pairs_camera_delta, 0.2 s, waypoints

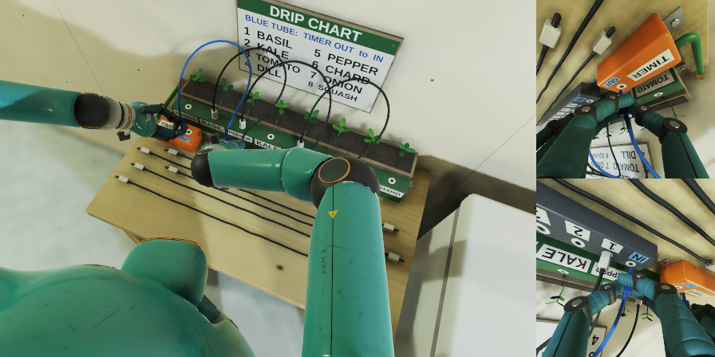R -106 -88 917, 3 -29 96, -98 17 9, 0, tips 0 -10 145, 12 -3 142, -12 13 147. L -234 -140 926, 56 -1 83, -39 -89 25, 0, tips 0 10 145, 12 3 142, -12 -13 147. Base. Camera 1567, 3 -48 -88

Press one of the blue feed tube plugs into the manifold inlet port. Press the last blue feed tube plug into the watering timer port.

R: position x=+0 y=-1 z=+1 rotation rx=-0.1 ry=+0.5 rz=-0.3 thumb thumb_x=+0 thumb_y=+10 thumb_z=-5 index index_x=+0 index_y=-1 index_z=-1 middle middle_x=+0 middle_y=-18 middle_z=-8 | L: position x=+1 y=-1 z=+1 rotation rx=+0.5 ry=-0.5 rz=+0.3 thumb thumb_x=+0 thumb_y=-10 thumb_z=-5 index index_x=+0 index_y=+2 index_z=-1 middle middle_x=+0 middle_y=+19 middle_z=-9 | base forward=+0 left=+0 turn_left=+0.0
